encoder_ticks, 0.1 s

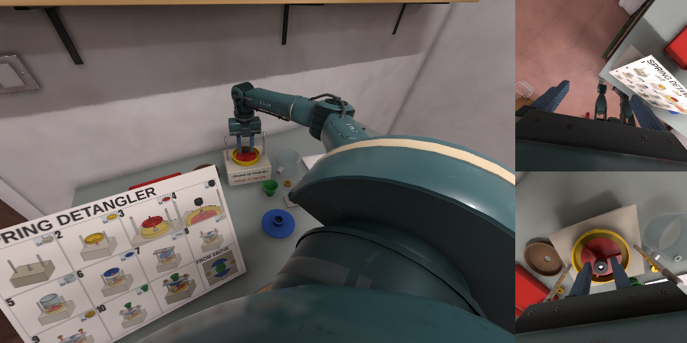R joints 71 61 -70 60 -99 88 40, 508 -521 119, 0 1 -100, -68 -73 -1, 34. L joints 132 42 -113 89 -60 98 -137, 464 230 390, 0 0 -100, 0 -100 0, 110. Torso joints 455. Base. Head -51 41. Camera 82 -65 551, 47 -58 -66, -78 -63 0
2853,2742,1249,2732,924,3048,2507,34,3551,2520,765,3062,1369,3158,493,110,455,0,0,2048,1466,2520

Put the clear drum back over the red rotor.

2859,2745,1251,2735,923,3057,2509,34,3551,2520,765,3062,1369,3158,493,110,455,0,0,2048,1468,2519
